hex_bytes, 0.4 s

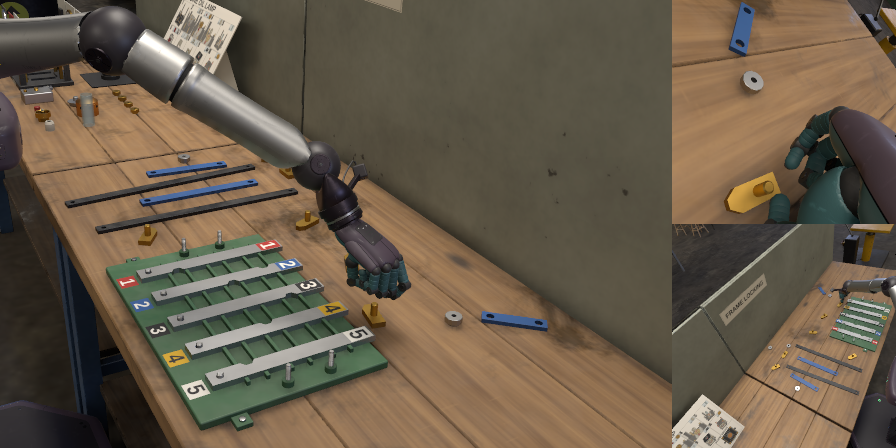R 95 655 1042, -1 100 1, 87 1 -49, 12, tips 17 27 106, 18 66 107, 7 43 75, -10 41 66, -21 39 60. Base. Camera 702, 2 45 89, 100 -5 0

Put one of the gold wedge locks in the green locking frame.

7F980181E7F27F17FDDE1800800800800800800800800800800800800800800800800800800
